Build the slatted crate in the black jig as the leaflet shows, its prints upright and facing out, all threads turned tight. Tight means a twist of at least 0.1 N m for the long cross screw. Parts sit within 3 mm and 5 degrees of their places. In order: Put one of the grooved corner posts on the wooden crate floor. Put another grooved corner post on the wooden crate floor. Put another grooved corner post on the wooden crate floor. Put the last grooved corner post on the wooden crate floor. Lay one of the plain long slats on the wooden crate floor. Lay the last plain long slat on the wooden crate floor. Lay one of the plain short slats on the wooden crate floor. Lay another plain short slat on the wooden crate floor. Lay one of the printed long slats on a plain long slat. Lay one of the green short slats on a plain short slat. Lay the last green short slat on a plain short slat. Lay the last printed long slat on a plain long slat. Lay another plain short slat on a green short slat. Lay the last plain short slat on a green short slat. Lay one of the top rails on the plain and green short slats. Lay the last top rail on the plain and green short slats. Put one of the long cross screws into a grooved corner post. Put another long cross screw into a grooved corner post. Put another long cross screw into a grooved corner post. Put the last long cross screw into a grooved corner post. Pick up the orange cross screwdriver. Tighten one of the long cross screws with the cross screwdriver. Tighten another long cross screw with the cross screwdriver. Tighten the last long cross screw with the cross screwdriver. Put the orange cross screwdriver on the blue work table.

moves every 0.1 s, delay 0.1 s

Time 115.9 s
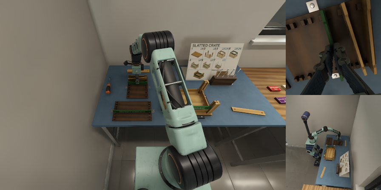C552 R487661410500600501499499600005e511547337 E500553

R500479500
R502465499500501500500
R506456498500503500500e503477486
R515452495500506500500e506472483
R524455491499509500500
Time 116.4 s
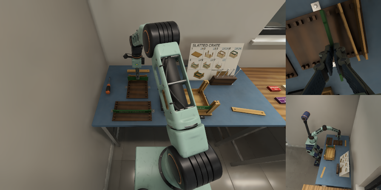C552 R489645410500600502502498600005e512539333 E500553

R533461489499512500500
R537468487499513500500
R539474486499515500500
R542478485499518500500
R544482484499519500500
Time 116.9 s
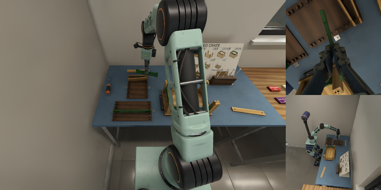C552 R508626403500600501527499596005e520524323 E500553

R545485484499518499500
R545487484499518499500
R547489484499519500500
R547491483500519500500
R548493483500519500500
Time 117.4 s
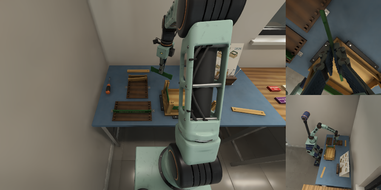C552 R533619394500600501559499581005e528516314 E500553

R547494483499519500500
R548495483499519499500
R548496483499518499500
R547497483500518500500
R548497483500519500500e509498496
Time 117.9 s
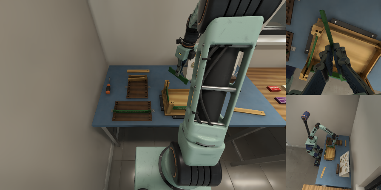C552 R559616385500600500583499555005e536512308 E500553

R547498483499519499500
R548499483499519499500
R548500483500518500500
R550501482500517500500
R551502482500516499500
